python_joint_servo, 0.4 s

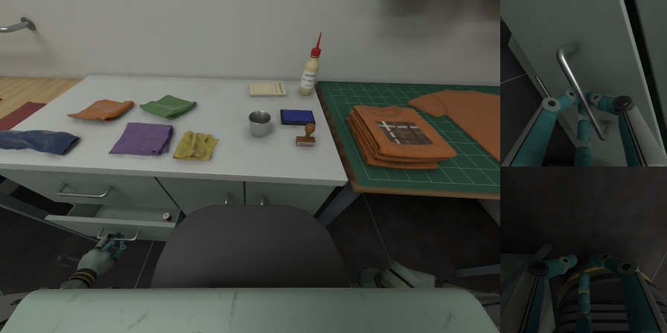R joints -17 73 -51 114 -164 52 73, 132 -418 -20, 0 0 -100, -87 50 0, 24, tips 0 -20 147, 18 10 146, -17 10 147. L joints 34 78 -123 102 -45 -77 -2, 282 513 79, 86 8 -51, 51 5 86, 0, tips 0 10 144, 6 -2 145, -4 -2 145. Torso joints 136. Base. Head 0 52. Camera 98 0 764, 62 0 -79, 0 -100 0
right.servo_j([-0.298, 1.275, -0.886, 1.983, -2.865, 0.911, 1.272])
right.gripper.move(0.024)
right.move_thumb(0.000, -0.020, 0.147)
right.move_index(0.018, 0.010, 0.146)
right.move_middle(-0.017, 0.010, 0.147)
left.servo_j([0.590, 1.367, -2.149, 1.780, -0.794, -1.338, -0.038])
left.gripper.move(0.000)
left.move_thumb(0.000, 0.010, 0.144)
left.move_index(0.006, -0.002, 0.145)
left.move_middle(-0.004, -0.002, 0.145)
torso.move(0.136)
base.move(0.000, 0.000, 0.000)
head.move(-0.002, 0.902)

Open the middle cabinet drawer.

right.move_index(0.018, 0.010, 0.147)
left.servo_j([0.497, 1.376, -2.159, 1.784, -0.805, -1.450, 0.033])
left.gripper.move(0.027)
left.move_thumb(0.000, -0.010, 0.130)
left.move_index(-0.022, 0.013, 0.121)
left.move_middle(0.025, 0.014, 0.120)
